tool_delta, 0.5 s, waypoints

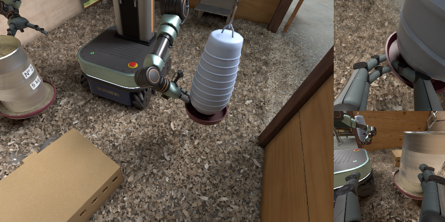R -647 499 873, 68 19 -71, -71 -6 -70, 126, tips 0 -75 146, 12 74 147, -12 74 147. L 125 577 565, 72 65 24, 46 -19 -87, 3, tips 0 13 142, 12 -12 149, -12 -2 140. Camera 825, 4 76 65, 100 -6 0

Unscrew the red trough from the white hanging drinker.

L543481542454489538497t500485493i500513495m500514492
